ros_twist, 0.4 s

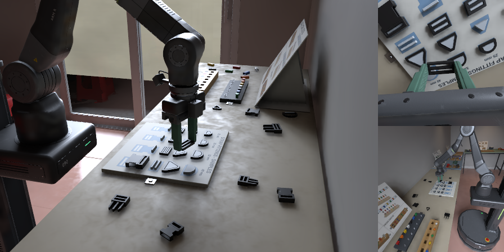R 532 -73 65, 1 1 -100, 41 91 1, 47. Base. Camera 737 -823 457, -23 88 -41, 97 25 0

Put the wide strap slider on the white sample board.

twist: {linear: {x: -0.136, y: -0.098, z: -0.045}, angular: {x: 0.00, y: 0.00, z: 0.85}}
gripper: {position: 0.036}
cmd_vel: {linear: {x: 0.000, y: 0.000}, angular: {z: 0.000}}
